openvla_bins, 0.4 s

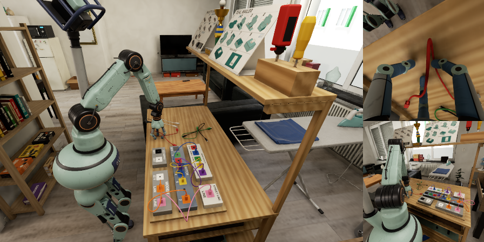R -174 116 1281, -1 87 50, 72 -34 60, 39, tips 0 -28 146, 24 13 147, -24 14 146. Base. Camera 1580, 0 -87 -50

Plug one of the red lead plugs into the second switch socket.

128 126 127 128 128 128 74 128 128 128 128 128 128 128 128 128 128 128 128
